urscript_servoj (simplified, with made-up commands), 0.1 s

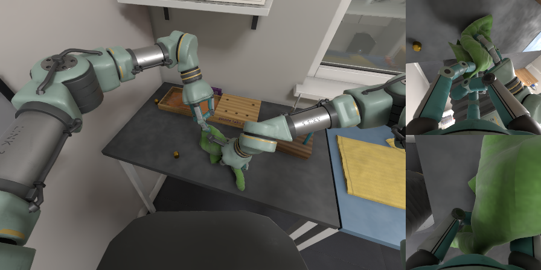R joints 95 33 -118 123 -142 64 -42, 463 -79 36, 32 25 -91, 62 -78 0, 62, tips 0 28 104, 39 22 147, -39 22 147. L joints 94 9 -97 61 -88 105 -54, 519 -23 155, -38 -29 -88, 37 -92 15, 14, tips 0 -28 102, 6 -1 145, -9 -5 147. Torso joints 291. Base. Head -1 47. Camera 106 -2 565, 68 -1 -74, -1 -100 0
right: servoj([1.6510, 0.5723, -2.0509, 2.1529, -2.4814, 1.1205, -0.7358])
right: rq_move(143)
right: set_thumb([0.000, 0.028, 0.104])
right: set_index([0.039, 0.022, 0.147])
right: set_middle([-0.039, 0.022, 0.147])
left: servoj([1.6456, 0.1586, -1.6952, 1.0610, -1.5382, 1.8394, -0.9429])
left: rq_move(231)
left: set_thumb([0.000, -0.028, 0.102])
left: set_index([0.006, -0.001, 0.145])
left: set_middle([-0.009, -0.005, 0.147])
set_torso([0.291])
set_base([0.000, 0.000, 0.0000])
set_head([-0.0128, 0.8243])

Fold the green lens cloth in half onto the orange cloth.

right: rq_move(142)
right: set_thumb([0.000, 0.028, 0.100])
right: set_middle([-0.039, 0.023, 0.147])
left: servoj([1.6444, 0.1601, -1.6940, 1.0605, -1.5380, 1.8369, -0.9349])
left: rq_move(255)
left: set_thumb([0.000, -0.028, 0.101])
left: set_index([0.004, -0.003, 0.145])
left: set_middle([-0.004, -0.003, 0.145])
